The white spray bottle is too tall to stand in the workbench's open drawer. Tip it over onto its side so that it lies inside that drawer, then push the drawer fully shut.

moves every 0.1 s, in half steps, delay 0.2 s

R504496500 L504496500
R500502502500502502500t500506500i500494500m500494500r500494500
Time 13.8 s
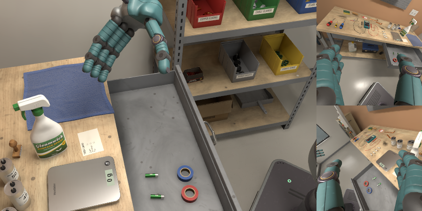C549 R481660429485542410414538533202t500381732i537616735m500616735r463616735e568547477 L623678281413550497481474595202t500620732i537383734m500383734r463383734e752539304

R492510502502506502500t500511500i500489500m500489500r500489500
R478526503506512504500t500511500i500489500m500489500r500489500 L502498502
R464542502508520508500t500509499i500489499m500489499r500489499
R450560503511528513500t500507499i500489499m500489499r500489499
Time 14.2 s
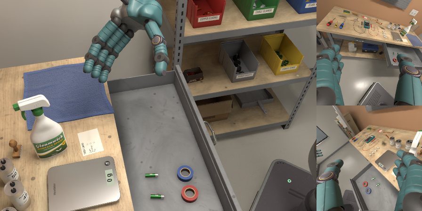C549 R479662430482542411414537535190t500389732i537607735m500607735r463607735e568547477 L623678281413550497481474595202t500620732i537383734m500383734r463383734e752539304

R440572505513534515500t500506500i500489500m500489500r500489500 L504496500
R436578506515536515500t500507500i500488500m500488500r500488500 L504496500
R435580508517538515500t500508500i500487500m500487500r500487500
R434582506517538515500t500508500i500488500m500488500r500488500
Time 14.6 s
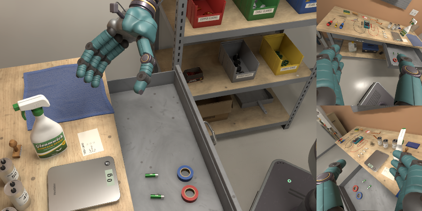C549 R467676430463545419419527552167t500398732i537593735m500593735r463593735e566549477 L623678281413550497481474595202t500620732i537383734m500383734r463383734e752539304

R432580502517540515500t500509499i500488500m500488500r500488500
R432580498517538515500t500509499i500488500m500488500r500488500
R432578492517538513500t500510500i500488500m500488500r500488500
R437574486515534511500t500511500i500488500m500488500r500488500
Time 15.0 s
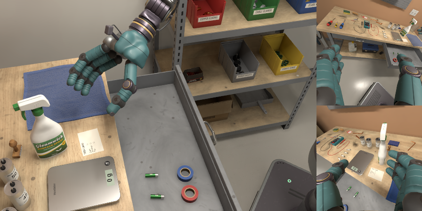C549 R452693432440547435433514573141t500408732i537578734m500578734r463578734e561555478 L623678281413550497481474595202t500620732i537383734m500383734r463383734e752539304

R443564483512528509500t500512500i500489500m500489500r500489500
R455546483510522507500t500512500i500495500m500495500r500495500
R469530488t500512500i500496500m500496500r500496500
R484512493504508502500t500511500
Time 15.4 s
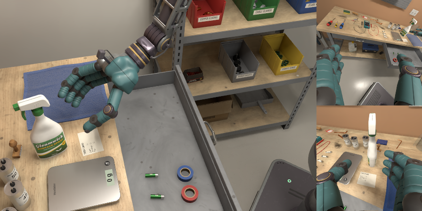C549 R438708430426547452447503585115t500420732i537564734m500564734r463564734e552565476 L623678281413550497481474595202t500620732i537383734m500383734r463383734e752539304

R494500500t500511500
R500494500t500505500i500495500m500495500r500495500
Ri500499500m500499500r500499500
Rt500503500i500499500m500499500r500499500
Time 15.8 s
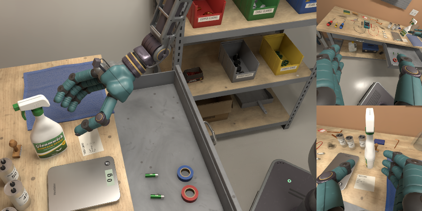C549 R434711428423547457451500587100t500433732i537561734m500561734r463561734e548569473 L623678281413550497481474595202t500620732i537383734m500383734r463383734e752539304

Ri500501500m500501500r500501500
Ri500501500m500501500r500501500
R504492502t500501500
R506490502
hold
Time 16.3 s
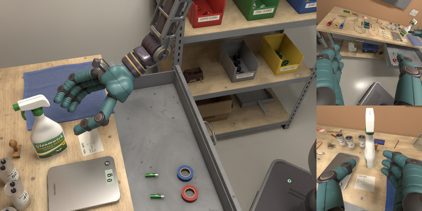C549 R434711428423547457451500587095t500436732i537560734m500560734r463560734e548569472 L623678281413550497481474595202t500620732i537383734m500383734r463383734e752539304

hold
hold
R496502498e496512506
R486508493
R473520486
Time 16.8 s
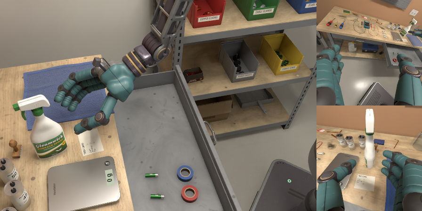C549 R435710428423547457451500587096t500436732i537560734m500560734r463560734e549569472 L623678281413550497481474595202t500620732i537383734m500383734r463383734e752539304

R461528478
R453536473
R452536471
R455534475
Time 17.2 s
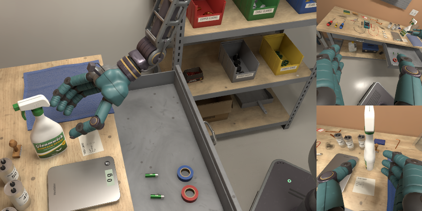C549 R429715426423547457451500587096t500436732i537560734m500560734r463560734e545574472 L623678281413550497481474595202t500620732i537383734m500383734r463383734e752539304

R463528480
R473520484e481536489
R481512489t500503500i500497500m500497500r500497500e486528493
R488506491t500505500i500496500m500496500r500496500e490520493
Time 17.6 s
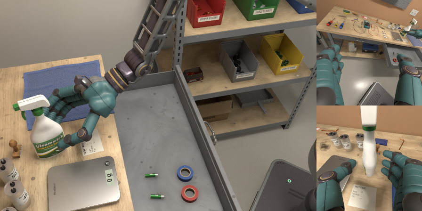C549 R419723420423547456451500587096t500436732i537560734m500560734r463560734e540584469 L623678281413550497481474595202t500620732i537383734m500383734r463383734e752539304

R492504496t500505500i500496500m500496500r500496500
Rt500506499
Rt500502500
hold
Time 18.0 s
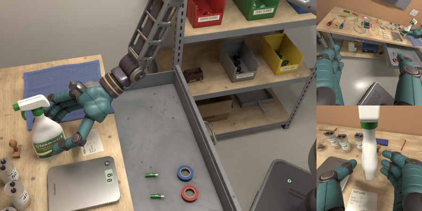C549 R416725418423547457451500587089t500440732i537557734m500557734r463557734e538588469 L623678281413550497481474595202t500620732i537383734m500383734r463383734e753539304

Rt500502500i500497500m500497500r500497500
Rt500505500i500495500m500495500r500495500
Ri500495500m500495500r500495500
Rt500505500i500495500m500495500r500495500
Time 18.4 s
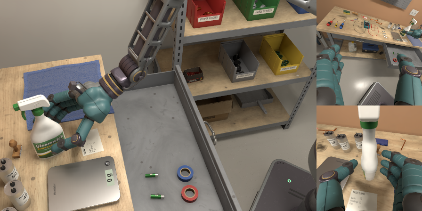C549 R416726418423547457451500587084t500443732i537555735m500555735r463555735e538588468 L623678281413550497481474595202t500620732i537383734m500383734r463383734e752539304

Rt500505500i500495500m500495500r500495500
Rt500505500i500495500m500495500r500495500
Rt500505500i500495500m500495500r500495500
Rt500505500i500495500m500495500r500495500
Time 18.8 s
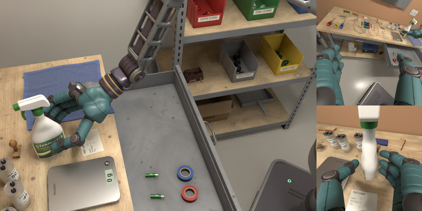C549 R416726418423547457451500587072t500448732i537549735m500549735r463549735e538588468 L623678281413550497481474595202t500620732i537383734m500383734r463383734e752539304

Rt500505500i500495500m500495500r500495500
Rt500505500i500495500m500495500r500495500
Rt500505500i500495500m500495500r500495500
Rt500505500i500495500m500495500r500495500
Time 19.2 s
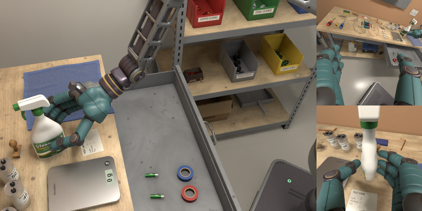C549 R416726418423547457451500587061t500454732i537543735m500543735r463543735e538588468 L623678281413550497481474595202t500620732i537383734m500383734r463383734e752539304

Rt500505500i500495500m500495500r500495500
Rt500505500i500495500m500501500r500495500
Rt500501500i500499500m500499500r500499500
Rt500509498i500497499m500495499r500496499
Rt500517495i500492498m500490498r500492498
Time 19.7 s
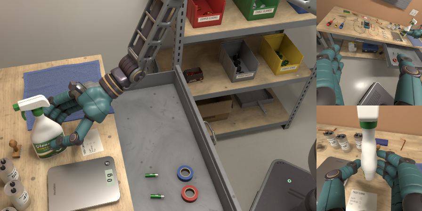C549 R416725418423547457451500587053t500458732i537537735m500540735r463538735e538588468 L623678281413550497481474595202t500620732i537383734m500383734r463383734e752539304

Rt500523493i500489497m500488497r500488497
Rt500522493i500489497
R504490502t500523493i500488497m500487497r500487497
R504482502t500522493
R502466502
R502446500
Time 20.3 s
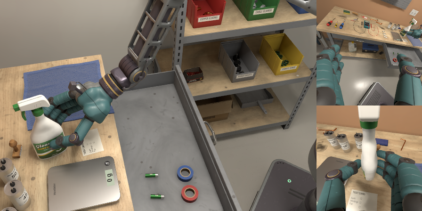C549 R416725418423547457451500587050t500460732i537537735m500538735r463537735e538588468 L623678281413550497481474595202t500620732i537383734m500383734r463383734e752539304

R502432498
R504428500
R504442500500500500500e514470503
R502456502
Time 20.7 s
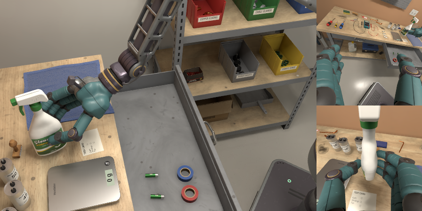C549 R416718419423547457452500588050t500460732i537537735m500538735r463537735e540582468 L623678281413550497481474595202t500620732i537383734m500383734r463383734e753539304

R502476502
hold
R504492500
hold
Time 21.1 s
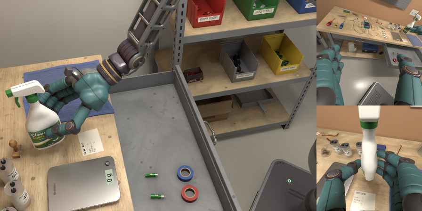C549 R416711419423548458452500588050t500460732i537537735m500538735r463537735e543576468 L623678281413550497481474595202t500620732i537383734m500383734r463383734e753539304

hold
hold
hold
R504492498
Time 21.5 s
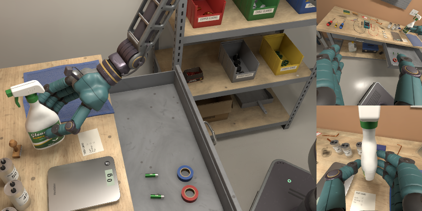C549 R416711419423547457452500588050t500460732i537537735m500538735r463537735e543576468 L623678281413550497481474595202t500620732i537383734m500383734r463383734e752539304

hold
hold
hold
R510486505496502500500
R518480507492504496500
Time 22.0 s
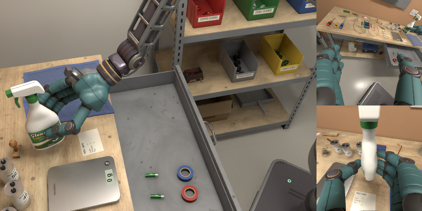C549 R416711418423547457452500588050t500460732i537537735m500538735r463537735e543576468 L623678281413550497481474595202t500620732i537383734m500383734r463383734e752539304

R529472514486506491500
R539468518481508485500
R551466525475512481500
R559466527471514476500
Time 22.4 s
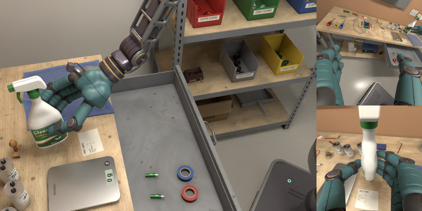C549 R419708420424548457455508589050t500460732i537537735m500538735r463537735e545573469 L623678281413550497481474595202t500620732i537383734m500383734r463383734e753539304

R564472530469514476500
R564476532471514476500e536474540
R566482532471514476500
R564486530471514474500
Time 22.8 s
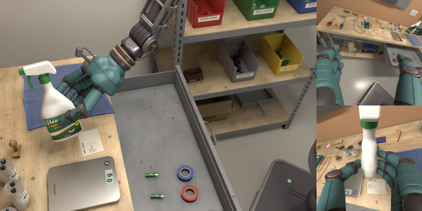C549 R431704425427552455468532589050t500460732i537537735m500538735r463537735e552565474 L623678281413550497481474595202t500620732i537383734m500383734r463383734e753539304

R566492530471516474500
R566494532471516474500
R566498532473516474500
R568502532473516474500
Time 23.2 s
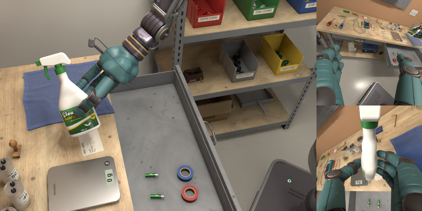C549 R445703431433557453489555583050t500460732i537537735m500538735r463537735e561558481 L623678281413550497482474595202t500620732i537383734m500383734r463383734e752539304

R566506530473516474500e521494525
R566508532476518473500e521496525
R564512532476518473500e517498521
R564516530476518473500e513500517
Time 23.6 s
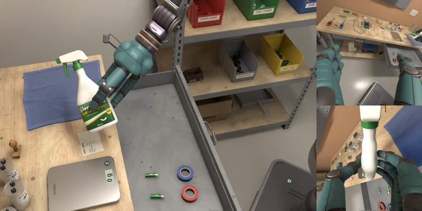C549 R456705437437560451508568573050t500461732i537537735m500538735r463537735e565555484 L623678281413550497481474595202t500620732i537383734m500383734r463383734e752539304

R562520530478520473500e509504517
R560524530478520473500
R561528528480520473500
R559530527480520473500
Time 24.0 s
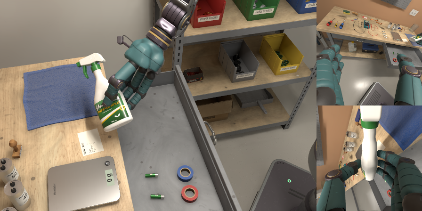C549 R468709442442564449532575558050t500461732i537537735m500539735r463537735e568554488 L623678281413550497481474595202t500620732i537383734m500383734r463383734e752539304

R555534525480520473500
R553538525480522471500
R549542523482522471500
R543544519482522471500
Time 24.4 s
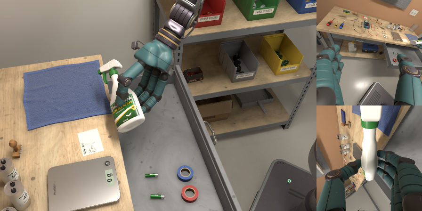C549 R479717447448567447554574540050t500461732i537537735m500539735r463537735e569556491 L623678281413550497481474595202t500620732i537383734m500383734r463383734e752539303

R539552518484520473500
R531558514485518477500
R525568511491514481500e477558525
R518578509495510486500e474568527
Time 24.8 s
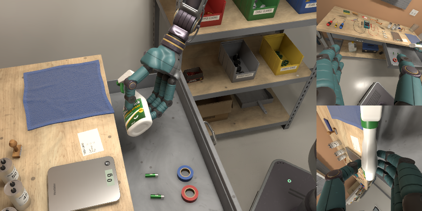C549 R487730451454570445574564519050t500461732i537537735m500539735r463537735e565565496 L623678281413550497481474595202t500620732i537383734m500383734r463383734e752539303

R512586507498506492500e472580528
R506592502500504498500e472588530
R506588502e476586529
R506578502e481576521
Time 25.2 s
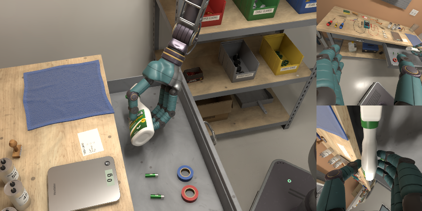C549 R489746452456571444580559513050t500461732i537537735m500539735r463537735e561576501 L623678281413550497481474595202t500620732i537383734m500383734r463383734e752539304

R504560504e487562515
R504546502e489550509
R504530502e492534506
R504520502e494524504
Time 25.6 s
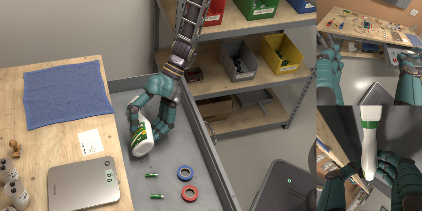C549 R489763452456571444579560513050t500461732i537537735m500539735r463537735e557593506 L623678281413550497481474595202t500620732i537383734m500383734r463383734e752539304

R504510502e496516502
R504504502e498508500
Re500502500
Rt500521494i500487496r500486496
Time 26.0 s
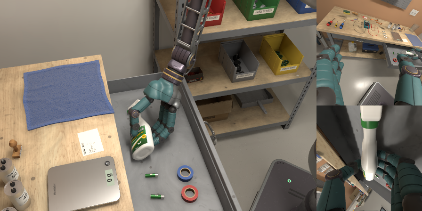C549 R490768452456571445579559513050t500461732i537537735m500539735r463537735e556599507 L623678281413550497481474595202t500620732i537383734m500383734r463383734e752539303

hold
hold
hold
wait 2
R502494502
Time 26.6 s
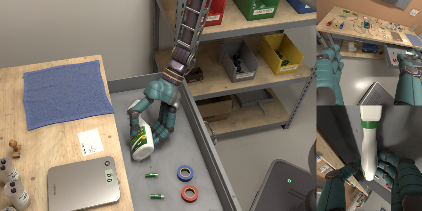C549 R489769452456571445579559513050t500461732i537537735m500539735r463537735e556599507 L623678281413550497481474595202t500620732i537383734m500383734r463383734e752539304

hold
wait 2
R508494500t500516495i500490497m500490497r500490497
R512492503t500505499i500497499m500496499r500496499
R518488503t500499500i500501500m500501500r500501500
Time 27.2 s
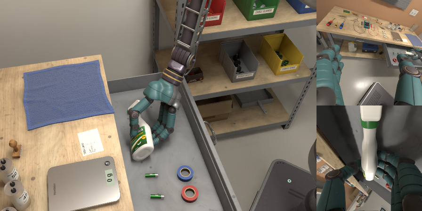C549 R489769452456571445579559513050t500461732i537537735m500539735r463537735e555599507 L623678281413550497481474595202t500620732i537383734m500383734r463383734e752539304

R522484505i500501500m500501500r500501500
R528484504500500500500t500498500i500501500m500501500r500501500
R528488504t500497500i500501500m500502500r500502500
R526490503t500494500i500505500m500505500r500506500
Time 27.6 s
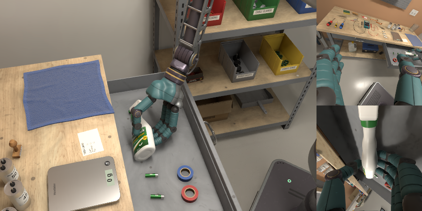C549 R493767453455571446579559513054t500459732i537540735m500541735r463539735e557597508 L623678281413550497481474595202t500620732i537383734m500383734r463383734e752539304

R528490506t500489500i500511499m500510499r500511499
R534490508t500485500i500517498m500515498r500514499
R542490506i500514498m500513498
R538492504t500493500i500509498m500505499
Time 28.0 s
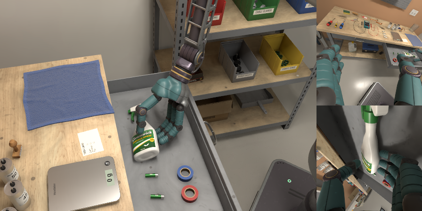C549 R498766454455571446579559513070t500451732i537550735m500550735r463547735e558596509 L623678281413550497481474595202t500620732i537383734m500383734r463383734e752539304

R530492504i500502499m500499500
R516486503i500496501m500496501
R508476502i500494501
R504458500
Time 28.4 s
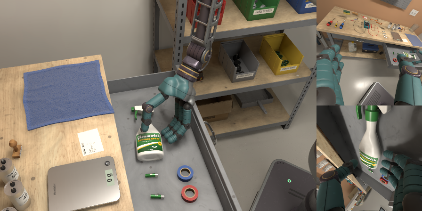C549 R504765455455571446579560513086t500443732i537561734m500557734r463555734e561593511 L623678281413550497481474595202t500620732i537383734m500383734r463383734e752539304

R504440502e515450491
R510422507
R517412513498502498500
R531410526494506498500
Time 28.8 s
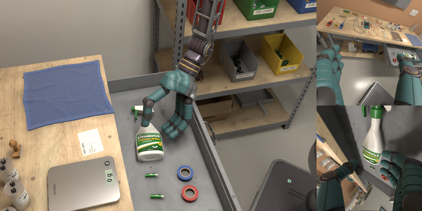C549 R505756455455572446580559513084t500443732i537556734m500555735r463555734e563587510 L623678281413550497481474595202t500620732i537383734m500383734r463383734e752539303

R544414537492512498500
R563428552488520497500
R575442560484526497500t500497500i500502500m500503500r500503500e538460504
R582458569478530497500t500491500i500508500m500508500r500508500e524482507
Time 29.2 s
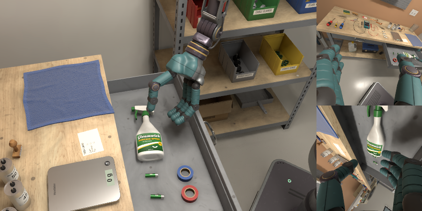C549 R511739461453571448581558506084t500442732i537556734m500555735r463555734e570570506 L623678281413550497481474595202t500620732i537383734m500383734r463383734e752539303

R584470569476532497500t500486500i500513500m500513500r500513500e504500504
R588482573476534495500t500485500i500515500m500515500r500515500e501516514
R590490573476534495500i500510500e499530524
R590500575476532495500e506544540
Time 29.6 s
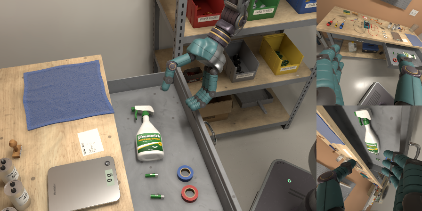C549 R527731474444566451582554480104t500433732i537565734m500565735r463565735e576563506 L623678281413550497481474595202t500620732i537383734m500383734r463383734e752539304

R590508573476532497500e503560548
R590520573474532497500e499580554
R590528573474532497500e497596556
R586540571474530497500e497614558
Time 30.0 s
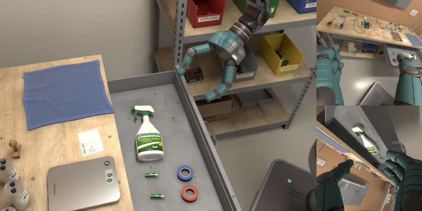C549 R544731489435561455576546454119t500425732i537572734m500573735r463573734e577570512 L623678281413550497481474595202t500620732i537383734m500383734r463383734e752539303

R580550567474530499500e495628556
R573562558474530499500e505638556
R565572554474530499500e525634560
R555584547474530499500
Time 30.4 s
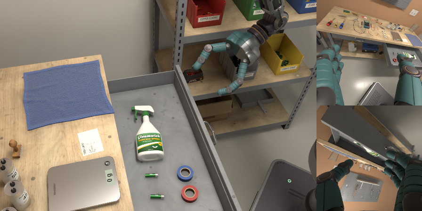C549 R560739503427554458565534431119t500425732i537572734m500573735r463573734e576590523 L623678281413550497481474595202t500620732i537383734m500383734r463383734e752539303

R544594539474530499500
R524602527472530498500e528644532
R507604518474530499500e517642513
R478600503476526499500e508620500
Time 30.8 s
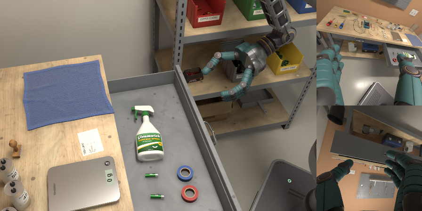C549 R569756512420547463550518415119t500425732i537572734m500573735r463573734e583616535 L623678281413550497481474595202t500620732i537383734m500383734r463383734e752539303

R458590496482522499500
R443570487488516497500
R441552485494512498500
R449530485
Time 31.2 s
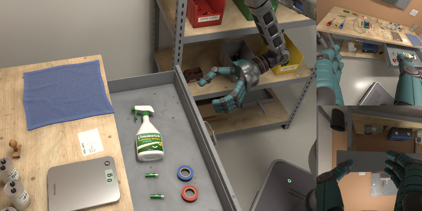C549 R563775513414540467537502407119t500425732i537572734m500573735r463573734e587641536 L623678281413550497481474595202t500620732i537383734m500383734r463383734e752539303

R465514490
R482504495
R494500498
hold
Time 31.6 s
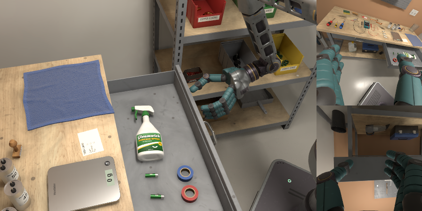C549 R553781511413540470533500406119t500425732i537572734m500573735r463573734e584646534 L623678281413550497481474595202t500620732i537383734m500383734r463383734e752539303

hold
hold
hold
R496496500
R488496497
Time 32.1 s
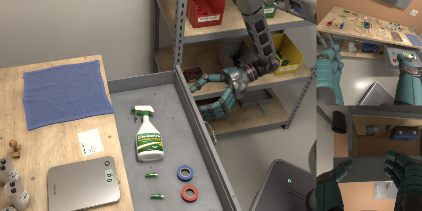C549 R553782511414540470533500406119t500425732i537572734m500573735r463573734e583645533 L623678281413550497481474595202t500620732i537383734m500383734r463383734e752539303

R478496495
R469498490
R457498487
R445496485
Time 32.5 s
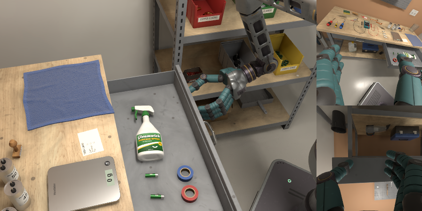C549 R550781510413540470533500406119t500425732i537572734m500573735r463573734e582645533 L623678281413550497481474595202t500620732i537383734m500383734r463383734e752539303

R435496484
R417496479t500499500
R405496477r500499501e452482467
R401496476t500498500e448480463
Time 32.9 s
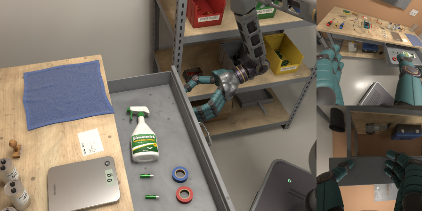C549 R539782507414540470533500406119t500426732i537572734m500573735r463574734e578643530 L624678281413550497481474595202t500620732i537383734m500383734r463383734e752539303

R397496474
R399496474r500498501
R399496474t500498500
R399496474500502498500t500498500
